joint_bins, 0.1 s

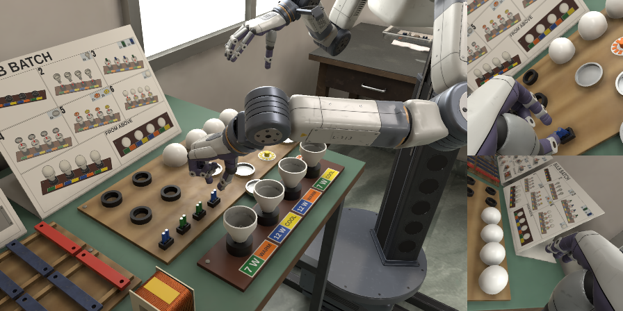R joints 14 13 -46 128 -3 -75 25, 450 30 987, 30 16 -94, 83 44 34, 96, tips 15 -12 123, 21 106 124, 4 106 125, -13 107 122, -28 104 102. L joints 8 47 2 85 75 -65 -45, 527 438 888, 5 -4 -100, -82 57 -7, 6, tips 15 -31 124, 16 -59 124, 6 -44 73, -10 -40 65, -22 -39 59. Torso joints 782. Base. Camera 489 1061 1358, 0 -84 -55, -100 -1 1

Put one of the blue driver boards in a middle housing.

128 128 128 128 128 128 128 255 128 128 128 128 128 128 128 128 128 128 128 128 128 128 128 128 128 128 128 128 128 128 24 128 128 128 128 128 128 128 128 128 128 128 128 128 128 128 128 128 128 128
